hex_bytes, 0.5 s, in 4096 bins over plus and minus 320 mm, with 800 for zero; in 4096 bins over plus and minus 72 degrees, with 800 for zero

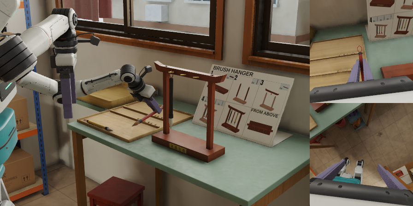R -257 374 1150, 0 100 0, 11 0 -99, 128. L 4 585 1736, 46 77 45, 70 -1 -71, 12. Base. Camera 679, 0 30 95, 100 1 0

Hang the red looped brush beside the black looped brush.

80080080080080080000072387D50E786AB981DFF1800800800
